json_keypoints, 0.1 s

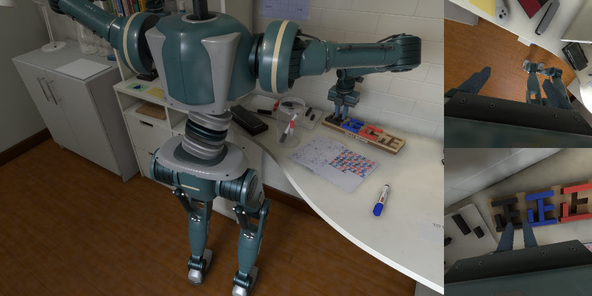R 451 -397 68, 15 -6 -99, -35 -94 1, 19. L 313 337 354, 0 0 -100, 0 -100 0, 110. Base. Camera -684 -364 756, 71 33 -63, 38 -92 -5
{"right": {"points": [433.4, -388.8, 186.5, 457.8, -378.1, 67.8, 443.9, -415.0, 68.2]}, "left": {"points": [313.2, 337.2, 474.4, 313.2, 272.3, 354.4, 313.2, 402.3, 354.4]}, "base": [0.0, 0.0, 0.000]}

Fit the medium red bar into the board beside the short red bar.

{"right": {"points": [454.1, -337.5, 186.4, 474.7, -324.5, 67.3, 461.8, -361.8, 67.5]}, "left": {"points": [313.1, 337.2, 474.5, 313.1, 272.2, 354.5, 313.1, 402.2, 354.5]}, "base": [0.0, 0.1, 0.000]}
